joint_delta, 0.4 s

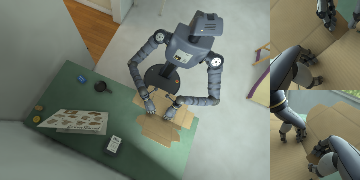R joints 42 26 -42 97 62 -63 2, 553 -14 853, -5 33 -94, 69 69 21, 26, tips 15 26 124, 21 67 126, 4 68 125, -13 68 121, -28 70 109. L joints 47 35 -61 112 26 -82 57, 532 111 802, 2 0 -100, -100 9 -2, 40, tips 14 -20 125, 21 -74 125, 4 -74 125, -13 -75 121, -27 -77 110. Torso joints 618. Base. Camera 800 -135 1981, -27 -8 -96, -45 89 5

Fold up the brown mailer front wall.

R503497499493502499497499t500500500i500501500m500499500r500500500l500499500 L484501489493476517508504t506504501i500500500m500500500 T499 B500500500
